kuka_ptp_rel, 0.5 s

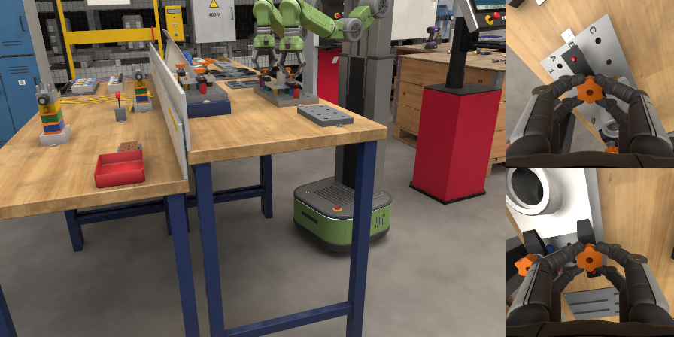R joints -26 5 40 72 111 158 161, 488 -1 988, 1 0 -100, 91 -40 0, 16, tips 19 -15 146, 18 16 146, -18 15 146, -18 -16 146. L joints 1 -11 58 69 66 -155 -162, 489 206 987, 0 0 -100, 68 -73 0, 12, tips 19 14 144, 18 -14 144, -18 -16 145, -18 15 145. Torso joints 809. Base. Camera 1422 1514 1225, -46 -81 -37, -86 50 -4

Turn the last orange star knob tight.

R: PTP_REL {A1 -0.26, A2 0.76, A3 -1.65, A4 1.26, A5 -1.39, A6 1.17, A7 5.99}
R: GRIP(30.4)
R: SET_thumb({thumb_x -1.4, thumb_y -10.9, thumb_z 0.3})
R: SET_index({index_x 0.0, index_y 11.3, index_z 0.7})
R: SET_middle({middle_x 0.0, middle_y 12.7, middle_z 0.7})
R: SET_ring({ring_x 0.0, ring_y -12.0, ring_z 0.4})
L: PTP_REL {A1 -0.08, A2 0.61, A3 -1.38, A4 1.22, A5 0.43, A6 -0.77, A7 -6.43}
L: GRIP(41.1)
L: SET_thumb({thumb_x 0.1, thumb_y 20.9, thumb_z 6.0})
L: SET_index({index_x 0.0, index_y -30.8, index_z 10.2})
L: SET_middle({middle_x 0.0, middle_y -31.8, middle_z 10.7})
L: SET_ring({ring_x 0.0, ring_y 30.7, ring_z 9.7})
